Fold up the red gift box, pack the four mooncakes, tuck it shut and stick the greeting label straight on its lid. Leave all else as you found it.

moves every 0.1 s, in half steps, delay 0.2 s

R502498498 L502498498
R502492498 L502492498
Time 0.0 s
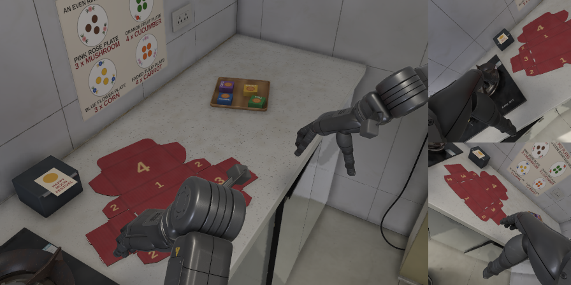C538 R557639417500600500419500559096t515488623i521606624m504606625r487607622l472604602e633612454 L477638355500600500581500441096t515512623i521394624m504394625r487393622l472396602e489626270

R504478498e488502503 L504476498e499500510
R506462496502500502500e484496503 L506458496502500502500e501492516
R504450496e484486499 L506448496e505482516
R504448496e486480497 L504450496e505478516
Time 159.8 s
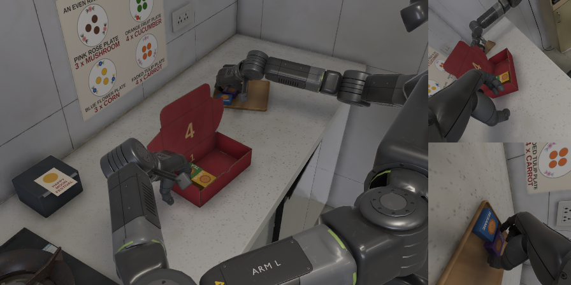C538 R515686565519581556405500531036t515511625i515580626m507544574r490541566l479539560e602648505 L478661417506599512457514411039t515481624i524426625m506426625r490460566l479461560e484618317

R502498500t500504500i500495500
Rt500504500i500494500
Ri500496499
Rt501508499i501492498m500500498r500500498l500501498
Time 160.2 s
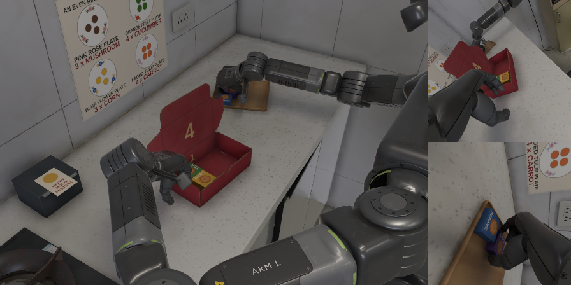C538 R515686566519581556405500531031t515514625i515575626m507544574r490541566l479539560e602648505 L478661417506599512457514411039t515481624i524426625m506426625r490460566l479461560e484618317

Rt501512499i501489498m500500497r500500497l501500497
Rt501512498m500500497l501500497
Rt501513498i501488498m500500497r500500497l501501497
Rm500500497r500500497l501500497
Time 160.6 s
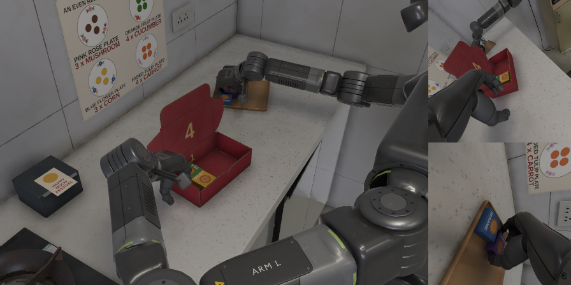C538 R515686566519581556405500531029t515515625i515574625m507544571r490541564l479539557e602648505 L478661417506599512457514411039t515481624i524426625m506426625r490460566l479461560e484618317

R500490498m500500497l500500498
R500478498m500500497r500500497l500500498
R502450500500496500500
R504418500500490500500m500500497r500501497l500501498
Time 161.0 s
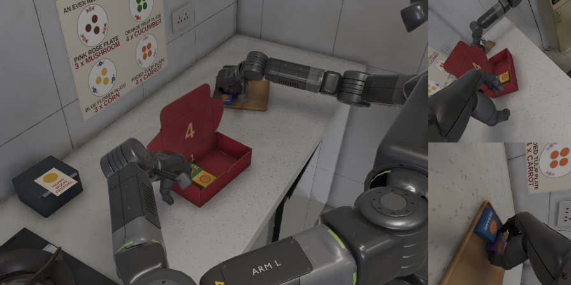C538 R515685565519581556405500531029t515515624i515574625m507544567r490540560l479539554e602648505 L478661417506599512457514411039t515481624i524426625m506426625r490460566l479461560e484618317

R507400488500480500500
R514404469500472502500e541466526
R523426441500466500500t500512499m500501498r500501498l500501499
R533458414500466500500
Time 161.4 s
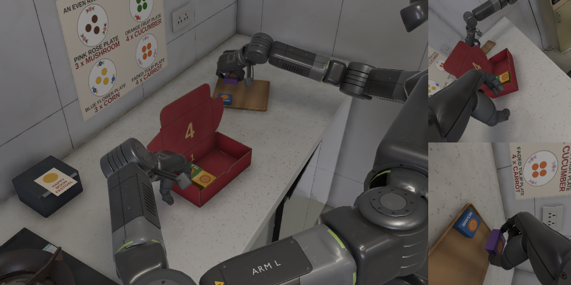C538 R515669564513581558402500521029t515515624i515574625m507544565r490541558l479540552e605643508 L478661417506599512457514411039t515481624i524426625m506426625r490460566l479461560e484618317

R536484396498466500500
R536492392498466500500
R537494390498464500500
R536494392498466500500
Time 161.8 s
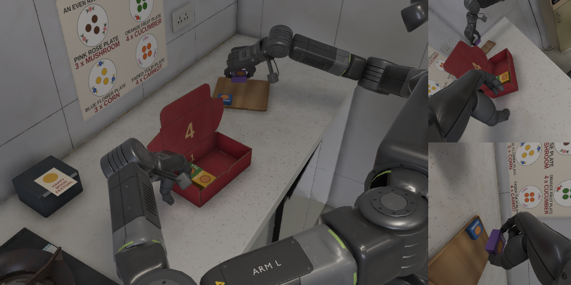C538 R521661546498581559400500497029t515515625i515574625m507545563r490542556l478541551e618641512 L478661417506599512457514411039t515481624i524426625m506426625r490460566l479461560e484618317

R538494392498466500500
R539494390500466498500
R532494392500466498500
R524496391498464500500
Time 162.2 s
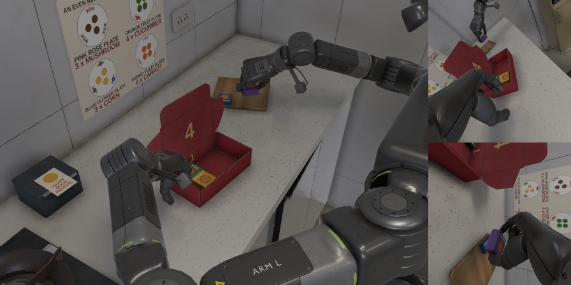C538 R529660521482580557405500470029t515515625i515574625m507545563r490542556l478541551e634640512 L478661417506599512457514411039t515481624i524426625m506426625r490460566l479461560e484618317

R510500394498462500500
R494504401498462500500
R476506404498460500500
R459508413498462500500
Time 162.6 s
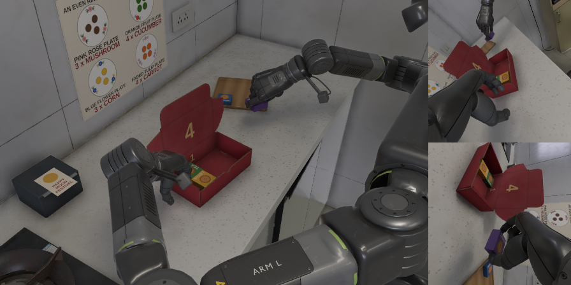C538 R531659502470580551414500449029t515515625i515574625m507545563r490542556l478541551e637640512 L478661417506599512457514411039t515481624i524426625m506426625r490460566l479461560e484618317

R443510420498466500500
R428512428500472500500
R416510435500480500500
R407510448
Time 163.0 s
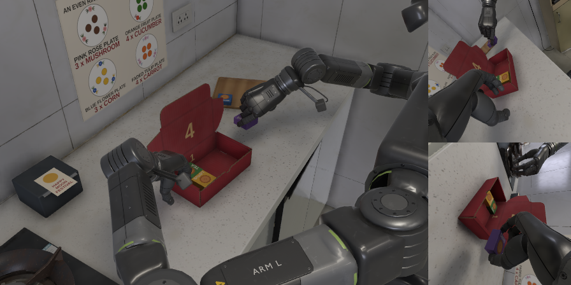C538 R518662482457581540432500427029t515515625i515574625m507545563r490542556l478541551e622646510 L478661417506599512457514411039t515481624i524426625m506426625r490460566l479461560e484618317

R414516463
R431530476
R457528487
R482516497
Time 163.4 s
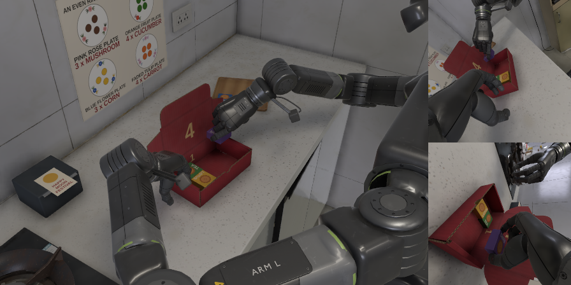C538 R500666474456581539435500424029t515515625i515574625m507545563r490542556l478541551e603650504 L477661417506599512457514411039t515481624i524426625m506426625r490460566l479461560e484618317

hold
hold
R504498500
R502502500
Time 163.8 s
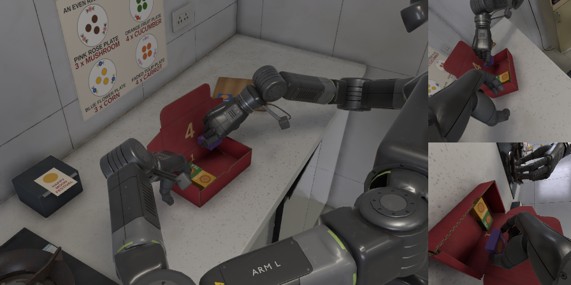C538 R498669474456581539434500424029t515515625i515574625m507545563r490542556l478541551e601651503 L478661417506599512457514411039t515481624i524426625m506426625r490460566l479461560e484618317

R502520500500498500500
R500542500
R500554502
R502554500
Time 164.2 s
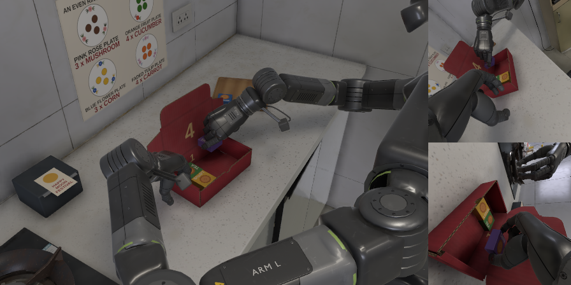C538 R498673474455581538435500424029t515515625i515574625m507545563r490542556l478541551e602653502 L478661417506599512457514411039t515481624i524426625m506426625r490460566l479461560e484618317

R502550500
R502546500
R498530504
R494514508
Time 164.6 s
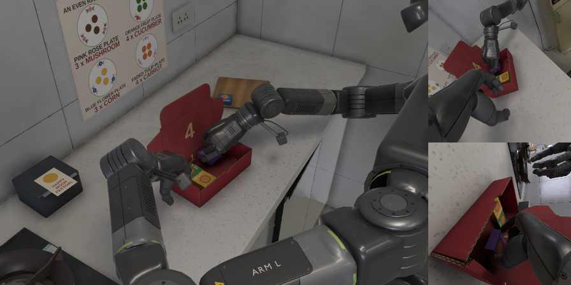C538 R497684474455581538435500424029t515515625i515574625m507545563r490542556l478541551e605657500 L478661417506599512457514411039t515481624i524426625m506426625r490460566l479461560e484618317

R496504506
R500500502
hold
hold
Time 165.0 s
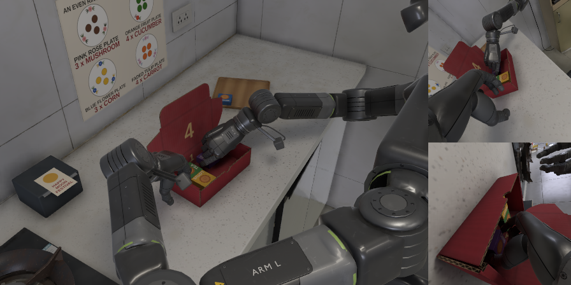C538 R496686475455581538435500424029t515515625i515574625m507545563r490542556l478541551e604658499 L478661417506599512457514411039t515481624i524426625m506426625r490460566l479461560e484618317

Rt500506499i501494499r500501500
Rt500499500i500499500r500500499
Ri500501500r500499500
Rt500499500i500502500r500499500
Rt500498500i500502500
Rt500497500i500503500
Rt500493500i500509500m500499504r500499502l500500502
Rt500492500i500511500m500499506r500499506l500499503
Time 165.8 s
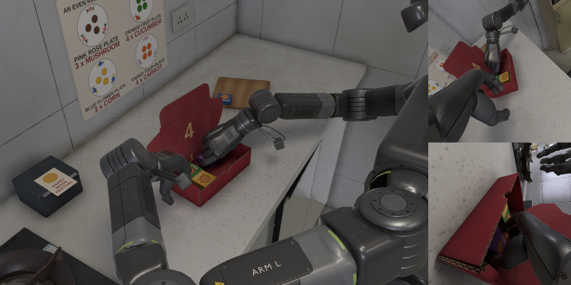C538 R496686475455581538435500424034t515512625i515577625m507545563r490541556l478541551e604658500 L478661417506599512457514411039t515481624i524426625m506426625r490460566l479461560e484618317

Rt500495500m500500506r500500505l501498504
Rm500500506r500500503l501499505
Rm500500505r500500502l500500503
Rr500500502l500500503
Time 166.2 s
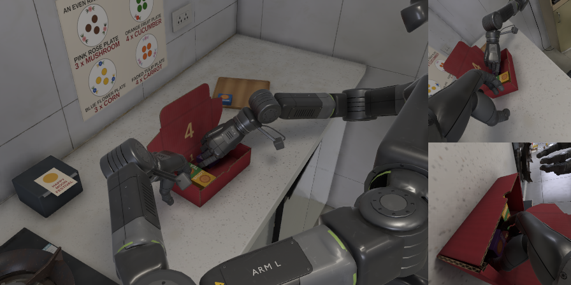C538 R496686475455581538435500424046t515505625i515588625m507544570r490541562l479539556e604658500 L478661417506599512457514411039t515481624i524426625m506426625r490460566l479461560e484618317

Rm500500502r500500502
Rr500500502
R502490500r500500502l500500501
R502476500r500500502
R504448498
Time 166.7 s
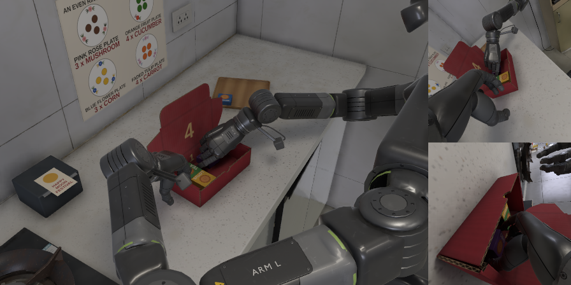C538 R496686475455581538435500424046t515505625i515588625m507544574r490540564l479539559e604658500 L478661417506599512457514411039t515481624i524426625m506426625r490460566l479461560e484618317

R510414495
R530404498
R558414509
R581442525
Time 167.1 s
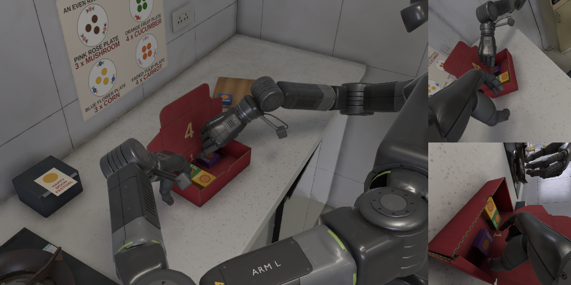C538 R499671474455581538435500424046t515505625i515588625m507544574r490540566l478539559e603652503 L478661417506599512457514411039t515481624i524426625m506426625r490460566l479461560e484618317

R596462540498502500500
R599478552496508498500
R590482565492516498500
R576482579488526495500
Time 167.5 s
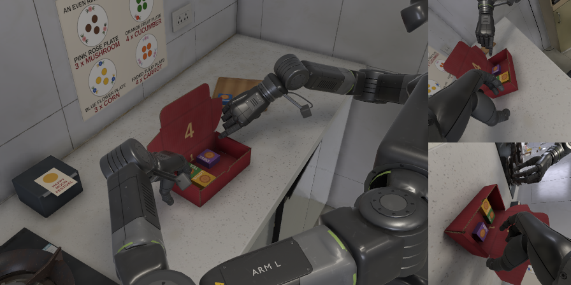C538 R517662481456581538433499425046t515505625i515588625m507544574r490540566l478539559e620646510 L478661417506599512457514411039t515481624i524426625m506426625r490460566l479461560e484618317

R557484586486532493500
R539488586484536493500
R519490583484536493500
R501494580484536493500
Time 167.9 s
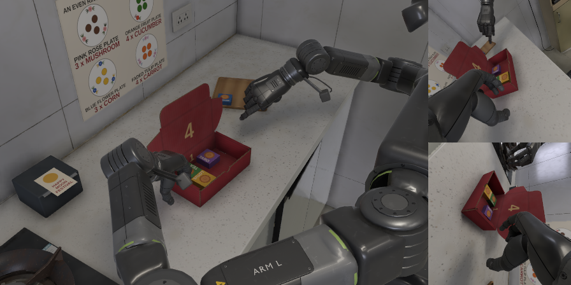C538 R529660496466586539421496439046t515505625i515588625m507544574r490540566l478539559e633641512 L478661417506599512457514411039t515481624i524426625m506426625r490460566l479461560e484618317

R487496579484536495500
R476500575484534495500
R466500574486536493500
R462500574486536493500
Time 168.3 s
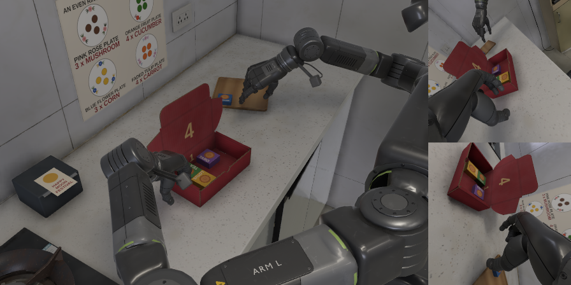C538 R528659515481592534407494464046t515505625i515588625m507544574r490540566l478539559e633639513 L478661417506599512457514411039t515481624i524426625m506426625r490460566l479461560e484618317

R462500574486536495500
R464502574486536495500
R464502574486536495500e438488500
R461508578486534495500
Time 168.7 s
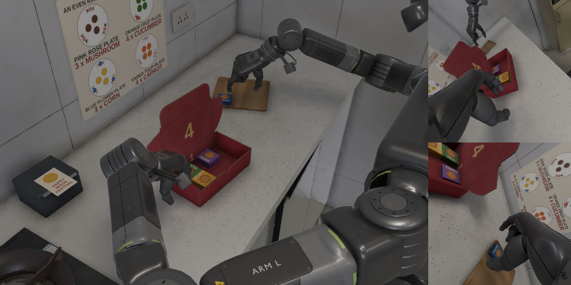C538 R520660531493596527401496490046t515505625i515588625m507544574r490540566l478539559e620639513 L478661417506599512457514411039t515481624i524426625m506426625r490460566l479461560e484618317

R459522582486534495500
R461546576490526495500
R468570566496514498500
R481568545
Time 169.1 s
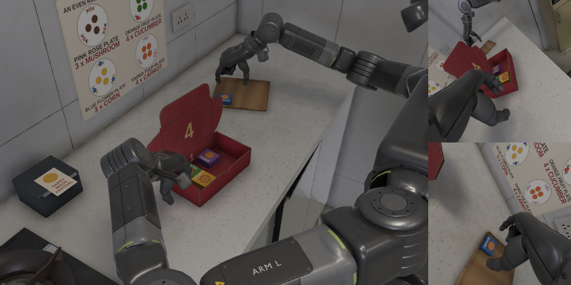C538 R513664545502598518401499512046t515505625i515588625m507544574r490540566l478539559e609637512 L478661417506599512457514411039t515481624i524426625m506426625r490460566l479461560e484618317

R493536522
R500508504
hold
hold
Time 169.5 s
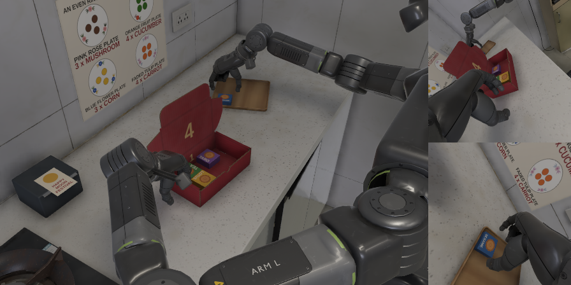C538 R510675553503599517401500515046t515505625i515588625m507544574r490540566l478539559e601639509 L478661417506599512457514411039t515481624i524426625m506426625r490460566l479461560e484618317

R500518500t500502500i500497500
R500536500t500504500i500495500
R500542498i500495500
R502536498t500503500i500495500
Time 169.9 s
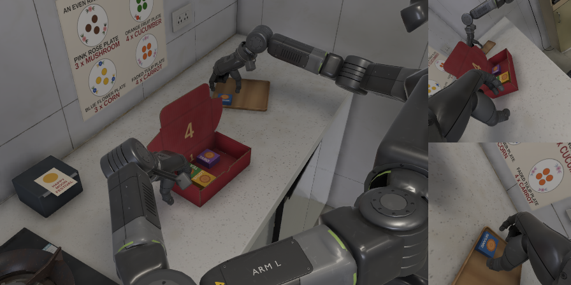C538 R510677553503598517401500515044t515506625i515586625m507544574r490540566l478539559e601639509 L478661417506599512457514411039t515481624i524426625m506426625r490460566l479461560e484618317

R502526500t500503500i500495500
R502518500500502500500t500503500i500495500
Rt500503500i500495500
Rt500503500i500495500
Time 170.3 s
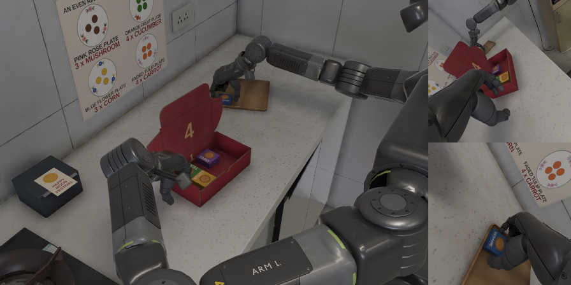C538 R509685553503598517401500516036t515510625i515579625m507544574r490540566l478539559e601643507 L478661417506599512457514411039t515481624i524426625m506426625r490460566l479461560e484618317

Rt500504500i500495500
Rt500504500i500495500
Rt500501500i500498500
Rt501505499i501494499m500500499r500500499l501500499
R502498498t501510499i501490498m500500497r500500497l501500497
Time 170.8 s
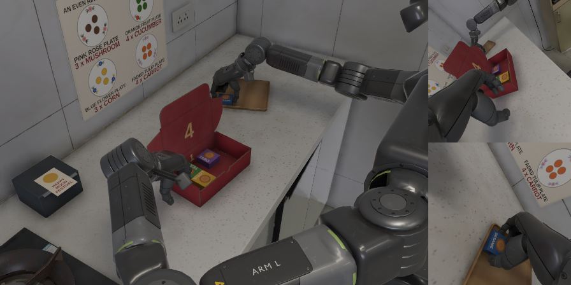C538 R509685553503598517401500516031t515513625i515574626m507544574r490540566l478539559e601643507 L478661417506599512457514411039t515481624i524426625m506426625r490460566l479461560e484618317

Rt501512499i501489498
Rt500513499i501488498m500500497r500500497l501500497
Rm500500497r500500497l500500498
Rm500500497l500500498
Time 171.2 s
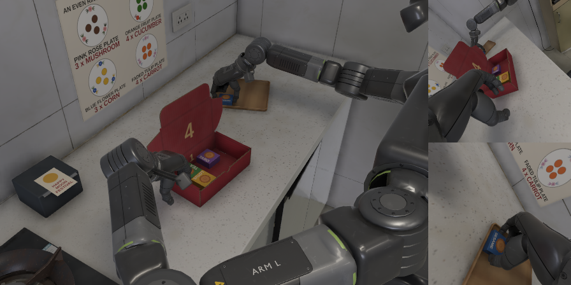C538 R509685553503598517401500516029t515514624i515573625m507544571r491540563l479539556e601643507 L478661417506599512457514411039t515481624i524426625m506426625r490460566l479461560e484618317

R502490500m500500497r500500497l500500498
R502478500
R502452500500496500500m500500497r499500497l500501498
R502422498500490500500
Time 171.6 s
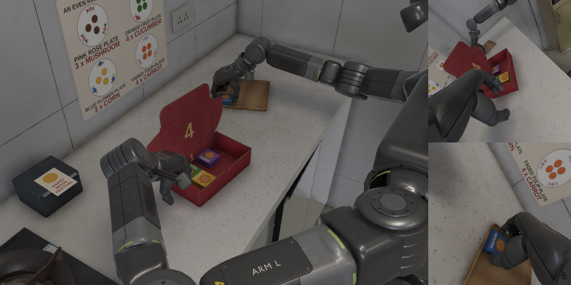C538 R509684553503598517401500516029t515514625i515573625m507544567r491540559l479540554e601642508 L478661417506599512457514411039t515481624i524426625m506426625r490460566l479461560e484618317

R507404490500484500500m500500497r500501498l500501498
R514402473500476500500
R525424449500468500500e531478516
R541454424500466500500m500501499r499501499l500501499
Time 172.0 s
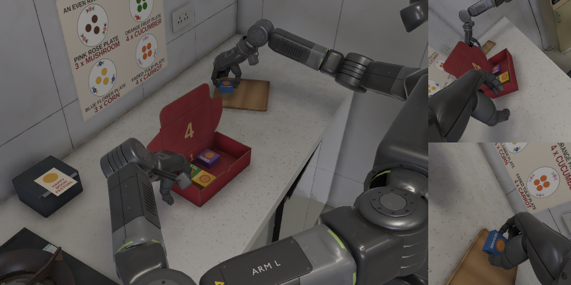C538 R510667551501598518400500505029t515514625i515573625m507544564r490541557l478541552e602636510 L478661417506599512457514411039t515481624i524426625m506426625r490460566l479461560e484618317

R549480409498466500500
R552492401498464500500
R550494401498464500500r500502499
R550494399498466500500
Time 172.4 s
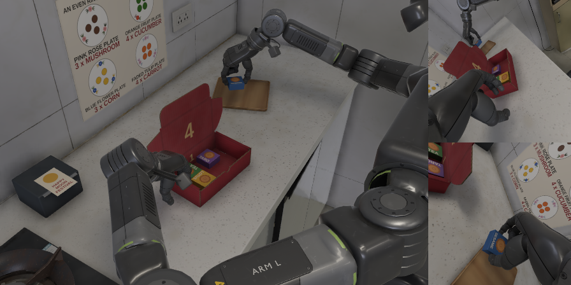C538 R519660534496598518402500480030t515514625i515573625m507545563r490542556l478542551e614637513 L478661417506599512457514411039t515481624i524426625m506426625r490460566l479461560e484618317

R548494399498466498500
R544494398498466498500
R530498398498464500500
R510502398498462500500
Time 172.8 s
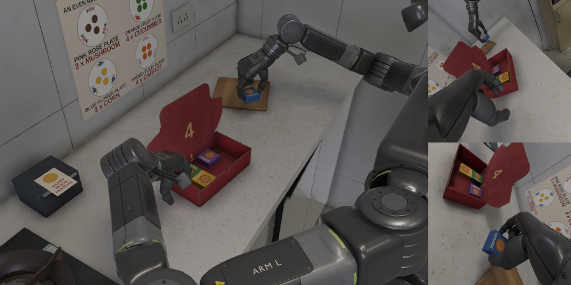C538 R528659513492598517410500457030t515514625i515573625m507545563r490543556l478542551e624639513 L478661417506599512457514411039t515481624i524426625m506426625r490460566l479461560e484618317

R486508401498462500500
R464510402498464500500
R449510407498468500500
R441510410500472500500
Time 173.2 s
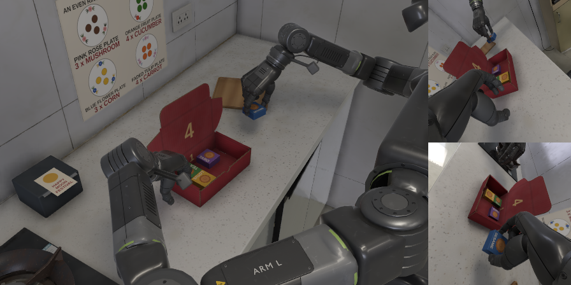C538 R526660493488598513424500435030t515514625i515573625m507545563r490543556l478542551e619643511 L478661417506599512457514411039t515481624i524426625m506426625r490460566l479461560e484618317

R435510416500480500500
R433510420
R438516432e431506474
R453530447
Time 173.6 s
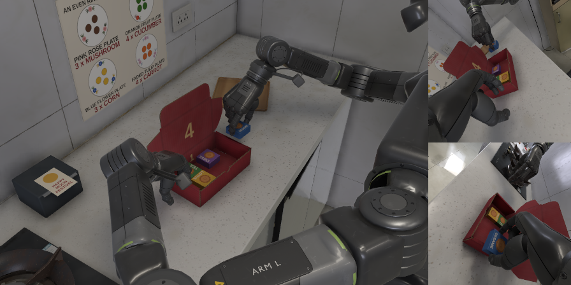C538 R515663477487598512435500424030t515514625i515573625m507545563r490543556l478542551e605645508 L478661417506599512457514411039t515481624i524426625m506426625r490460566l479461560e484618317

R472530466
R489516485
hold
R504498500
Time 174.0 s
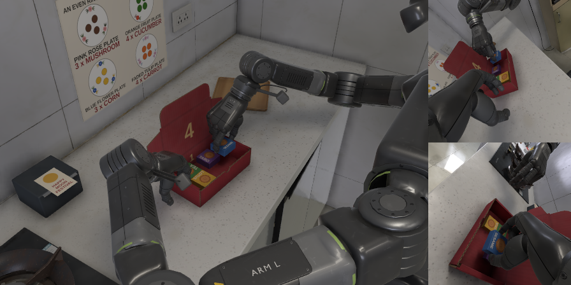C538 R505668467487599512434500425030t515514625i515573625m507545563r490543556l478542551e594648502 L478661417506599512457514411039t515481624i524426625m506426625r490460566l479461560e484618317

hold
R504502500
R502520500500498500500
R504540500
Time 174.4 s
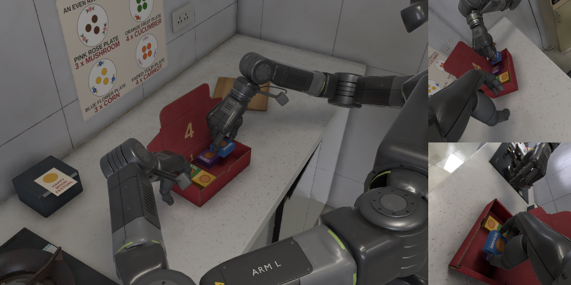C538 R505669467487598511434500425030t515514625i515573625m507545563r490543556l478542551e594648502 L478661417506599512457514411039t515481624i524426625m506426625r490460566l479461560e484618317

R506550498
R510550497
R508548496
R504544498
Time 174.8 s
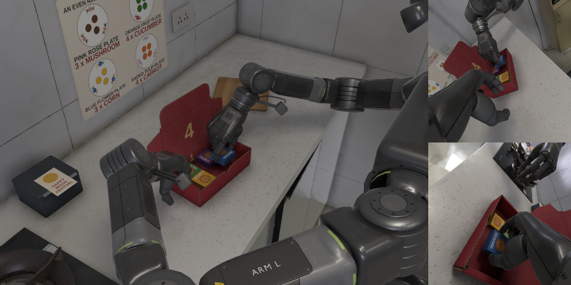C538 R506678466487598511435500424030t515514625i515573625m507545563r490543556l478542551e597652501 L478661417506599512457514411039t515481624i524426625m506426625r490460566l479461560e484618317

R496530504
R492516508
R494504508
hold
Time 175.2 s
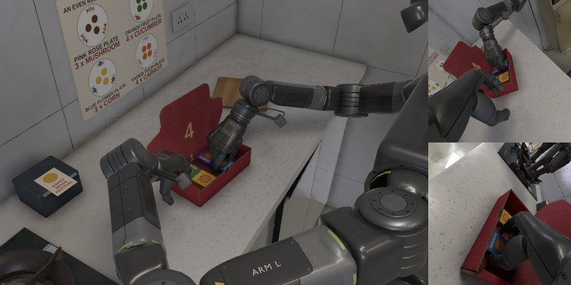C538 R506685467487598511435500424030t514514625i515573625m507545563r490543556l478542551e598655500 L478661417506599512457514411039t515481624i524426625m506426625r490460566l479461560e484618317

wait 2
Lt500501500i500498500
Lt500507502i498490502m499508497
Lt500518502i496482502m499522480
Lt500524500i493476499m500528461
Lt500523497i494480497m501519456
